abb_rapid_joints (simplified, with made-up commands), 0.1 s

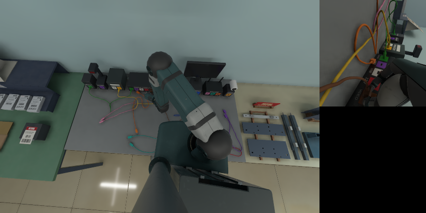R joints -43 72 120 -75 -67, 436 316 42, 82 0 -57, -1 100 0, 5, tips 13 33 124, 17 61 126, 7 45 63. Torso joints 778. Base. Head 9 69. Camera -7 182 903, 36 5 -93, 15 -99 0
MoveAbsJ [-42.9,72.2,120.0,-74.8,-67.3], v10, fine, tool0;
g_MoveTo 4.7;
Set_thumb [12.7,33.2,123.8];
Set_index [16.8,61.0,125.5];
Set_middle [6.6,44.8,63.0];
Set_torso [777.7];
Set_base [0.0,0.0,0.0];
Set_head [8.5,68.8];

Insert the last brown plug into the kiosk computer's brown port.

MoveAbsJ [-42.4,72.4,119.3,-74.4,-67.5], v30, fine, tool0;
g_MoveTo 0.0;
Set_thumb [18.1,64.9,109.8];
Set_index [21.3,29.0,110.2];
Set_middle [6.5,44.9,63.0];
